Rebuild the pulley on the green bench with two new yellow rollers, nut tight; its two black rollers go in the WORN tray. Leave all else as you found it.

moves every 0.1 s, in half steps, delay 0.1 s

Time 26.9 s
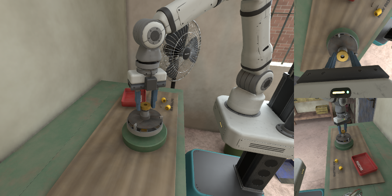C530 R505571351500600500599500514042e583476385

R500500500500584500500
R501500502500556500500
R500500500500528500500
R500500500500510500500
hold
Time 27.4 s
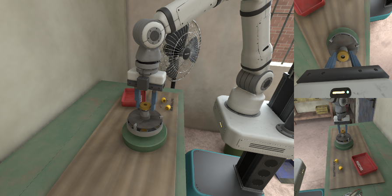C530 R505571351500600500595500469042e583476385

R500498500500500500460
R500500500500500500460
R500500500500500500460
hold
R500500500500500500466
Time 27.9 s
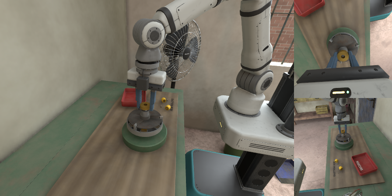C530 R505571351500600500595500469034e583476385

hold
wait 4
R500498500500470500500
R500496500500438500500
R500494500500418500500
R502492499501412502500
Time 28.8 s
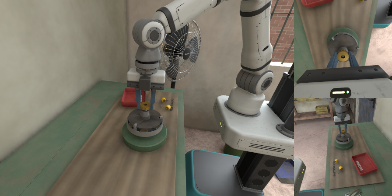C530 R505571351500600500600500504034e583476385

R502492499501410502500
R503492500501410502500
R503492500498414501500
R503492500498424501500
R503492500501454502500
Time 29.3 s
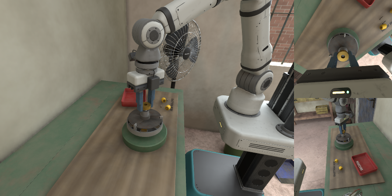C530 R504571351500600500574500567034e583476385

R503492500500482500500
hold
hold
R503492500498470501500
R503492500498440501500
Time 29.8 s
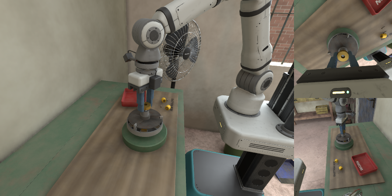C530 R504571351500600500563500577034e583476385

R503492500500420500500
R503492500498412501500
R503492500498408501500
R503492500501410502500
R504492502500414503500
